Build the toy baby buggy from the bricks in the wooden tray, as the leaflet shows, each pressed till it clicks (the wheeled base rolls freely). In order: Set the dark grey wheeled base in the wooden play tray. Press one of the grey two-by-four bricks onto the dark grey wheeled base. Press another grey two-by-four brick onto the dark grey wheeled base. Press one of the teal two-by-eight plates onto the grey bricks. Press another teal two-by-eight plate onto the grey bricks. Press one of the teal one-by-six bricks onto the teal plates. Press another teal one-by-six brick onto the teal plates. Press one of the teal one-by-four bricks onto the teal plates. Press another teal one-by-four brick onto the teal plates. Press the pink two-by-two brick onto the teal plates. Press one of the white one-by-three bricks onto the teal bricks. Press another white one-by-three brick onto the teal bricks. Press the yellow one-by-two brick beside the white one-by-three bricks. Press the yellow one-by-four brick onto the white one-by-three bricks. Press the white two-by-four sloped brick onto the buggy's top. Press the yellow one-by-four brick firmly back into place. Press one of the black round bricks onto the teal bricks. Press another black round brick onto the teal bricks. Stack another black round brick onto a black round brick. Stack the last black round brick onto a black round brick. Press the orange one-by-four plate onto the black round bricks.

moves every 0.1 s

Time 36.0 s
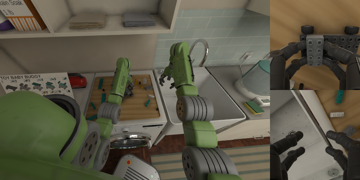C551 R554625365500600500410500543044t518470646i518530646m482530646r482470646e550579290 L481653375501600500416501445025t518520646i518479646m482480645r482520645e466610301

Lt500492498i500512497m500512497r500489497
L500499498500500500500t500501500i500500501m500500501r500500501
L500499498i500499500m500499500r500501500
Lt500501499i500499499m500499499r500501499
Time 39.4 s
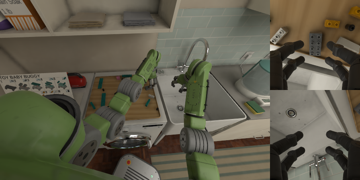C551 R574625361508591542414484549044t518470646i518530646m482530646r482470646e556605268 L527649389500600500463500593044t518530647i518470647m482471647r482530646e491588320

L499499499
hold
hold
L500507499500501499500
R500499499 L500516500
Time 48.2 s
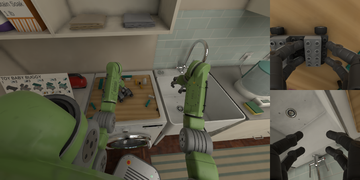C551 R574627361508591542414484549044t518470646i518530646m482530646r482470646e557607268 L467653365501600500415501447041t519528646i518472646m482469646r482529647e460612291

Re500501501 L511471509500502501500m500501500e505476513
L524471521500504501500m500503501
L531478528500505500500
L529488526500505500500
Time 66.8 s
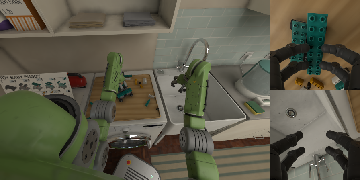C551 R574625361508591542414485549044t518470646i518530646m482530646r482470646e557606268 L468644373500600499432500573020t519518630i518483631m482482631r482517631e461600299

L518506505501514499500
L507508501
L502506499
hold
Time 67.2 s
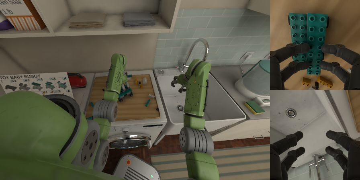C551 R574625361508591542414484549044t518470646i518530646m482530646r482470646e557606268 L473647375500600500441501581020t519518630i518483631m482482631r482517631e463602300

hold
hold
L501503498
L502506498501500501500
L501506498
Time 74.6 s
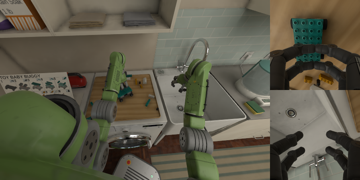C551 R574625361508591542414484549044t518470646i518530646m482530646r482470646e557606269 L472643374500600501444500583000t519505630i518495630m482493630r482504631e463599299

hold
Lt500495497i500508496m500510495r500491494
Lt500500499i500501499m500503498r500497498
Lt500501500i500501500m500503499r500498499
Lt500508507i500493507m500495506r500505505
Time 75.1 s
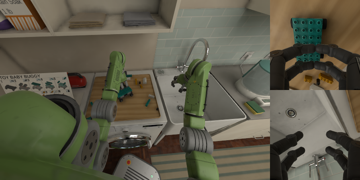C551 R574625361508591542414484549044t518470646i518530646m482530646r482470646e557606269 L472642374500600500444500583000t519507631i518494630m482493631r482505631e463599299

Lt500528517i500472518m500473517r500528517
Lt500549518i500452518m500455518r500547519
Lt500556508i500444509m500444509r500560509
Lt500537500r500542500
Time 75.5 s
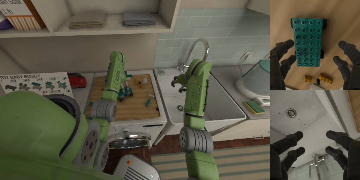C551 R574625361508591542414484549044t518470646i518530646m482530646r482470646e557606269 L472642374500600500444500583105t519562649i518442650m482442650r482558650e463599299

Lt499518497i500479497m500478497r500524496
Lt499507498i500489497m500489497r500511497
Lt500503499r500505498
Lt500502500r500502499
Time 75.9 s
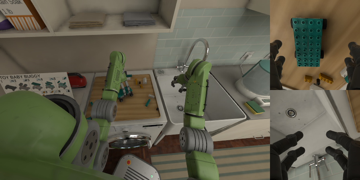C551 R574625361508591542414484549044t518470646i518530646m482530646r482470646e557606269 L472642374500600500444500583126t518573647i518427646m482427647r482574647e463599299

Lt500497500i500502500m500501500r500499500
L501490502t500492500i500508500m500508500r500493500
L501480507500499500500t500489500i500511500m500511500r500488500
L502479522504489500500t500497501i500505502m500505502r500494502
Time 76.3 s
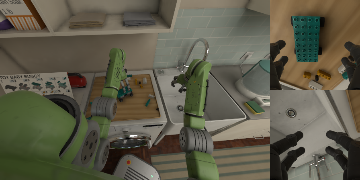C551 R574625361508591542414484549044t518470646i518530646m482530646r482470646e557606269 L472637376500600501442499582113t518564647i518436647m482436647r482564647e463596301

L504487538509477500500t500503500i500501500m500500499r500501500
L506497551512470499500t500500499i500502499m500502499r500498499
L506505558513468497500t500498499i500502499m500502499r500498499
L506512561514468495500t500495499i500502499m500502499r500497499
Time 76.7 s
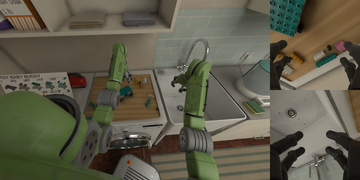C551 R574625361508591542414484549044t518470646i518530646m482530646r482470646e557606269 L475637399499599516414491550112t518565647i518437647m482437647r482563647e465598314

L506515561515468494500t500496501i500506501m500507501r500495501
Re501498501 L507516559515469493500t500499500i500501500m500501500r500499500e505499526
L506516556515470492500t500498501i500504501m500504501r500496501
L505515546513475492500t500500499i500498500m500498500r500501500
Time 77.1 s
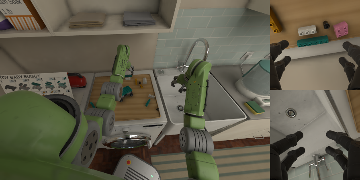C551 R574625361508591542414484549044t518470646i518530646m482530646r482470646e557606268 L477644424498595532400495508105t518562647i518441647m482441647r482560647e467598326

L504512535510482493500
L503506519507489496500r500502499
L501502507
L501500499502499499500
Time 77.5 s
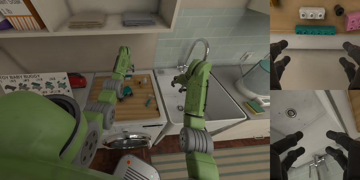C551 R574625361508591542414484549044t518470646i518530646m482530646r482470646e557606268 L478647431497592539400500494107t518562646i518439647m482439647r482562647e468596330

hold
hold
L500506499
L500514499
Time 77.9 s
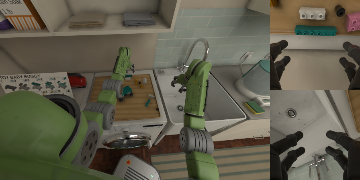C551 R574625361508591542414484549044t518470646i518530646m482530646r482470646e557606268 L478649431498592539400500494107t518562646i518439647m482439647r482562646e468596330

L499520499
L500520499
L500516498
L500510498
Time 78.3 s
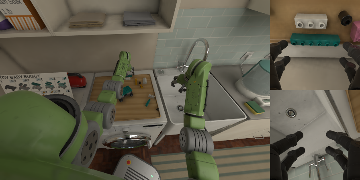C551 R574625361508591542414485549044t518470646i518530646m482530646r482470646e557606268 L478657431498592539400500494107t518562646i518439647m482439647r482562646e468598330

L500504498
hold
hold
Lt500494500i500503499m500503499r500495500
Lt500493500m500504499
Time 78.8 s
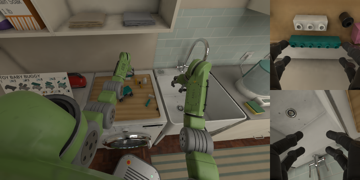C551 R574625361508591542414484549044t518470646i518530646m482530646r482470646e557606268 L478657432498592539400500494103t518559646i518440647m482441647r482560646e468599330

Li500504500m500504500r500495500
Li500505500m500506500r500495500
Li500506500m500506500r500494500
Lt500499500i500505500m500505500r500494500
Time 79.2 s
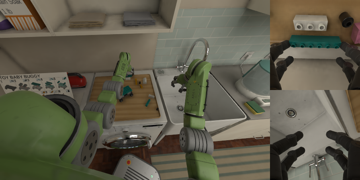C551 R574625361508591542414484549044t518470646i518530646m482530646r482470646e557606268 L478657432498592539400500494094t518555646i518445646m482447646r482553646e468599330

Li500501500m500506500r500494500
Lt500502500m500506500r500494500
Lm500506500r500494500
Lm500506500r500494500
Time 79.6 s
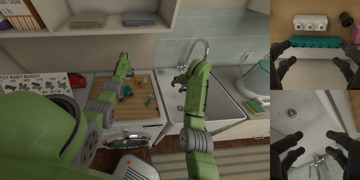C551 R574625361508591542414484549044t518470646i518530646m482530646r482470646e557606268 L478657432498592539400500494096t518557646i518445646m482454646r482546646e468599330

Lm500505500r500494500
Lm500505500r500495500
Lm500505500r500495500
Lm500505500r500495500
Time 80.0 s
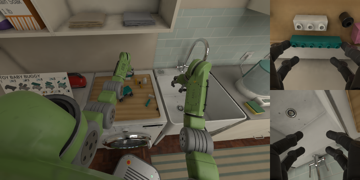C551 R574625361508591542414484549044t518470646i518530646m482530646r482470646e557606268 L478657432498592539400500494096t518557646i518445646m482459646r482540646e468599330

Lm500505500r500495500
Lm500505500r500495500
Lm500505500r500495500
Lm500505500r500495500
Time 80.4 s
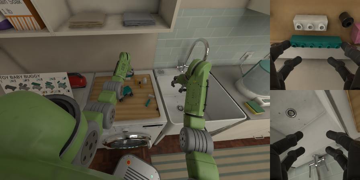C551 R574625361508591542414484549044t518470646i518530646m482530646r482470646e557606268 L478657432498592539400500494096t518558646i518445646m482465646r482534646e468599330

Lm500505500r500495500
Lm500505500r500495500
Lm500505500r500495500
Lm500505500r500495500
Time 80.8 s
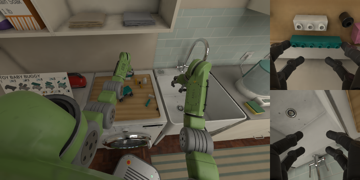C551 R574625361508591542414484549044t518470646i518530646m482530646r482470646e557606268 L478657432498592539400500494096t518558646i518445646m482471646r482529646e468599330

Lm500505500r500495500
Lm500505500r500495500
Lm500505500r500495500
Lm500505500r500495500
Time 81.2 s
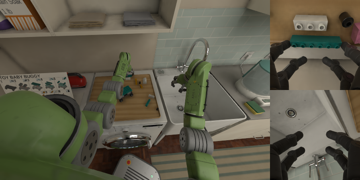C551 R574625361508591542414484549044t518470646i518530646m482530646r482470646e557606268 L478657432498592539400500494096t518558646i518445646m482477646r482523646e468599330

Lm500505500r500495500
Lm500505500r500495500
Lm500505500r500495500
Lm500505500r500495500
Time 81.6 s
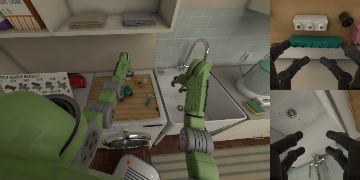C551 R574625361508591542414484549044t518470646i518530646m482530646r482470646e557606268 L478657432498592539400500494096t518558646i518445646m482482646r482517646e468599330

Lm500505500r500495500
Lm500505500r500495500
Lm500505500r500495500
Lm500505500r500495500
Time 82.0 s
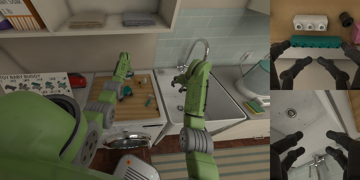C551 R574625361508591542414484549044t518470646i518530646m482530646r482470646e557606268 L478657432498592539400500494096t518558646i518445646m482488647r482512647e468599330

Lm500505500r500495500
Lm500505500r500495500
Lm500505500r500495500
Lt500490501i500505501m500504499r500496499
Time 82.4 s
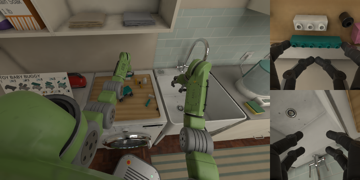C551 R574625361508591542414484549044t518470646i518530646m482530646r482470646e557606268 L478657432498592539400500494096t518557646i518446646m482493647r482507647e468599330

Lt500475499i500525499m500519489r500481489
Lt500493500i500502500m500503499r500497499
Lt500484499i500523499m500518491r500482491
Lt500472497i500543494m500531480r500469480
Lt500464494i500555488m500539470r500461470
Li500554489m500538471r500462471
Lt500464494i500554488m500539471r500461471
hold
Li500553489
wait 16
L500498497
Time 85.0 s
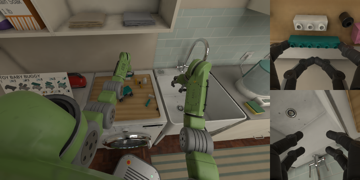C551 R574625361508591542414484549044t518470646i518530646m482530646r482470646e557606268 L478657432498592539400500494089t518550646i518445646m482495646r482504646e468599330

hold
hold
hold
L500487496
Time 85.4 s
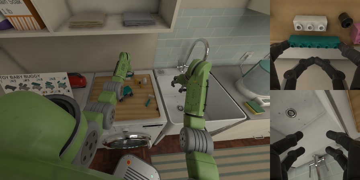C551 R574625361508591542414484549044t518470646i518530646m482530646r482470646e557606268 L478657431498592539400500494089t518550646i518445646m482495646r482504646e468599330

L499476490
L497468476500494500500
L494467460499488500500
L492470448499484500500
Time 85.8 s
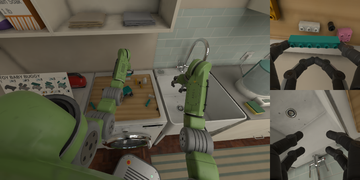C551 R574625361508591542414485549044t518470646i518530646m482530646r482470646e557606268 L476644420494592539401501484089t518550646i518446646m482495646r482504646e467604323

L491476442498483500500
L491482440498482500500
L491485440499482500500
L491490441499482500500
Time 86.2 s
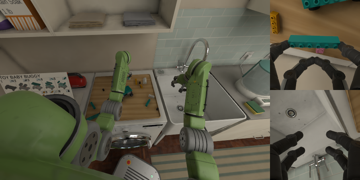C551 R574625361508591542414484549044t518470646i518530646m482530646r482470646e557606268 L471637396486592536408502460089t518550646i518446646m482495646r482504646e467613307

L492493445499483501500
L493500454499486501500
L495506466499490501500
L497510481499494501500
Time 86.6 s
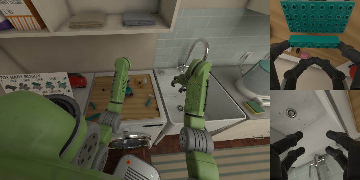C551 R574625361508591542414484549044t518470646i518530646m482530646r482470646e557606269 L468638379479592533417501445089t518550646i518446646m482495646r482504646e466618294

L499509492
L500506497
hold
hold
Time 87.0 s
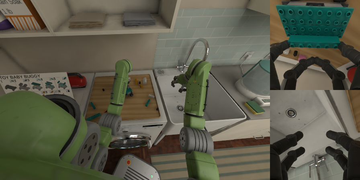C551 R574625361508591542414484549044t518470646i518530646m482530646r482470646e557606269 L468640378478592532417500444089t518550646i518446646m482495646r482504646e466619291

hold
L500502499
L500505499
L500506499
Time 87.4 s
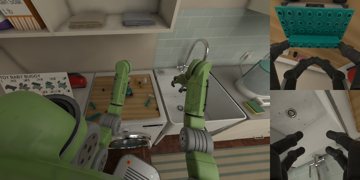C551 R574625361508591542414484549044t518470646i518530646m482530646r482470646e557606269 L468641378478592532417500444089t518550646i518445646m482495646r482504646e466620292

L500505499
hold
hold
L499499499
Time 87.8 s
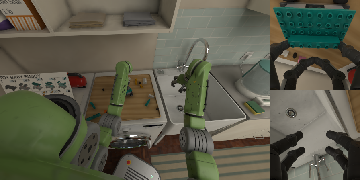C551 R574625361508591542414484549044t518470646i518530646m482530646r482470646e557606269 L468642378478592532417500444089t518550646i518445646m482495646r482504646e466621291

L499497499
L500497499
hold
L500500499
L500502499
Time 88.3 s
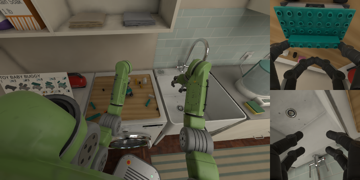C551 R574625361508591542414484549044t518470646i518530646m482530646r482470646e557606269 L468642378478592532417500444089t518550646i518445646m482495646r482504646e466620291

hold
hold
hold
hold
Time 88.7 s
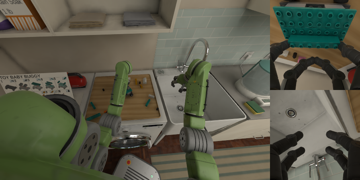C551 R574625361508591542414484549044t518470646i518530646m482530646r482470646e557606269 L468643378478592532417500444089t518550646i518445646m482495646r482504646e466621291

L500503499e500499498
Re500501503 L500505499e500498499
L500508498
L500510498
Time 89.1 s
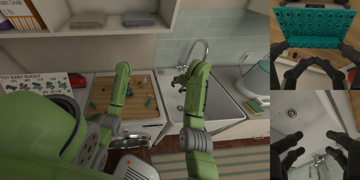C551 R574625361508591542414484549044t518470646i518530646m482530646r482470646e557607270 L468643379478592533417501444089t518550646i518445646m482495646r482504646e465620291

L500512499
L500513499
hold
Lt501463494i500553490
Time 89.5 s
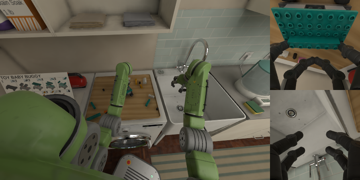C551 R574625362508590542414484549044t518470646i518530646m482530646r482470646e557607270 L468644379478592533417501444089t518550646i518445646m482495646r482504646e465621291

hold
hold
L499508498
L499505498
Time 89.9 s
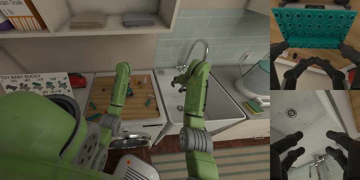C551 R574625362508591542414484549044t518470646i518530646m482530646r482470646e557607270 L468644379478592533417501444089t518550646i518445646m482495646r482504646e465621292

L500502498
L500499498t500472497i500541495m500531480r500469480
L500499498t500490500i500514501m500512495r500488495
Lt500501500i500499500m500499500r500501500
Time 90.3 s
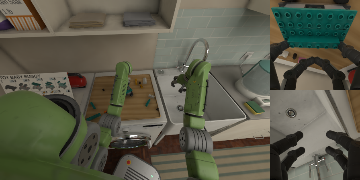C551 R574625361508591542414485549044t518470646i518530646m482530646r482470646e557607269 L468644378478592532417500444091t518550646i518444646m482494646r482505646e466620291

L500499498t500501500i500499500
Lt500502500i500499500m500499499r500501499
Lt500502500i500499500m500499499r500501499
Lt500505500i500496501m500494500r500506500
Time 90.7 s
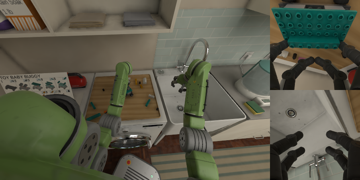C551 R574625361508591542414484549044t518470646i518530646m482530646r482470646e557607269 L468644378478592532417500444096t518553646i518442646m482492646r482507646e465620291

Lt500509500i500491500m500482500r500518500
Lt500512501i500487501m500471501r500529501
Lt500515500i500488500m500465500r500535500
Lt500509501m500466500r500534500
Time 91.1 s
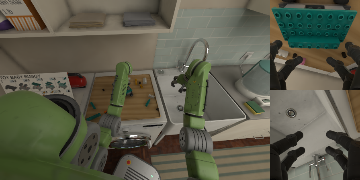C551 R574625361508591542414484549044t518470646i518530646m482530646r482470646e557607269 L468644378478592532417500444126t518569646i518427646m482461647r482539647e465620290

Lt500505500i500498500m500473500r500527500
Lt501500500
Lt500498500
L500497499t500496500i500501500
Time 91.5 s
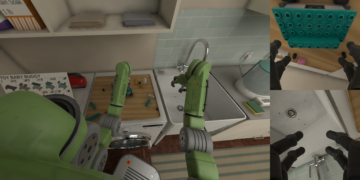C551 R574625361508591542414484549044t518470646i518530646m482530646r482470646e557607269 L468644378478592532417500444126t519569647i518426646m482440647r482559647e465620290

L500488499t500495500i500502500
L500478499t500493500i500503501m500502500r500499500
L500473499t500489500i500508500m500507500r500493500
L500474498t500489500i500512500m500511500r500489500
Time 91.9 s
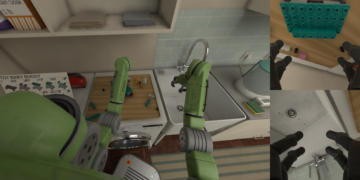C551 R574625361508591542414484549044t518470646i518530646m482530646r482470646e557607269 L468635378478592532417500444111t518559647i518433647m482444647r482556647e466617292

L500483498t500491500i500511500m500511500r500489500
Lt500494500i500511500m500511500r500489500
Lt500496500i500511500m500511500r500489500
Lt500495500i500511500m500511500r500489500
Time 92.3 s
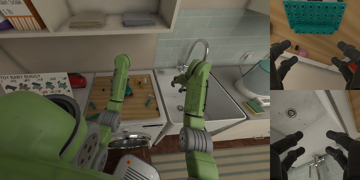C551 R574625361508591542414484549044t518470646i518530646m482530646r482470646e557607269 L468632378478592532417500444088t518551647i518447647m482457647r482542647e466614293

Lt500493500i500511500m500512500r500489500
Lt500492500i500511500m500512500r500488500
L500500499t500492500i500511500m500512500r500488500
L500500500t500492500i500512500m500512500r500488500
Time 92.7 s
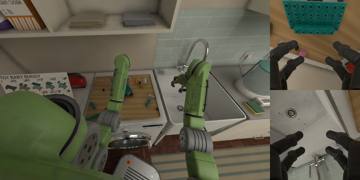C551 R574625361508591542414484549044t518470646i518530646m482530646r482470646e557607269 L468633378478592532417500444066t518541647i518460647m482471647r482529647e466614293

Lt500489500i500512500m500506500r500494500
Lt500488500i500512500m500505500r500495500
Lt500488500i500512500
Li500506500
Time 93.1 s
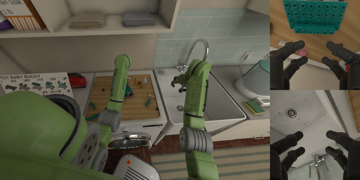C551 R574625361508591542414484549044t518470646i518530646m482530646r482470646e557607269 L468633378478592532417500444038t518527647i518474647m482477647r482523647e466614293

Lt500494500i500506500
Lt500497499i500504499m500504499r500496499 B502497507
Lt500494498i500509497m500509497r500491497 B504490520
Lt500498500i500501500m500499500r500501500 B508483535
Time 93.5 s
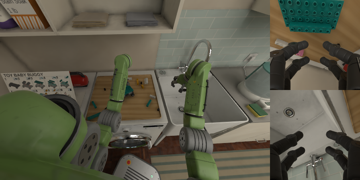C551 R575625361508591542414485549044t518470646i518530646m482530646r482470646e558607268 L469633378478592532417500444024t518521646i518481645m482483645r482517645e468614294

Lm500497501 B512476549
Lm500495501r500505501 B516470560
Lt500501500 B517464568
B518463572
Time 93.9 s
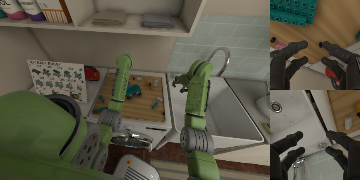C551 R578624362508590542414485549044t518470646i518530646m482530646r482470646e563607269 L472633379479592532417501444028t518522647i518478647m482478646r482522647e473614296

B519464575
B518466573
B516470567
B514474559
